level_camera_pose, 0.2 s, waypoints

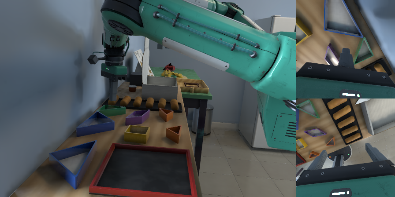R 71 43 1103, 0 100 0, 34 0 94, 110. L -117 231 902, -1 100 1, -60 -1 80, 0. Base. Camera 325, 1 25 97, 100 -5 0
R518511526500600500534500594110 L471558475499600501440499580000 B500500500

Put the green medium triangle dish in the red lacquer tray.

L471558476499600501440499580000
